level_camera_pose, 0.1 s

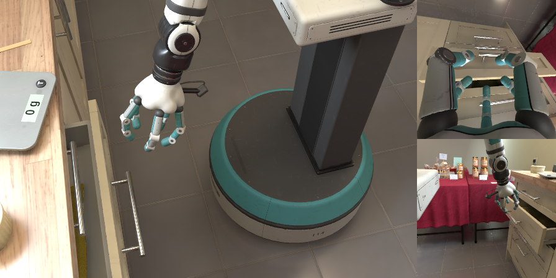R -147 874 647, -32 90 -30, -44 -42 -80, 70, tips 0 -50 147, 38 -12 147, 23 32 147, -23 32 147, -38 -12 147. Camera 1044, -1 81 59, 100 2 0
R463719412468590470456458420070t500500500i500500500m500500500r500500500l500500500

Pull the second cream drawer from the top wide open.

R466724406459586470449451429059t500511499i496501499m498496499r502496499l504501499
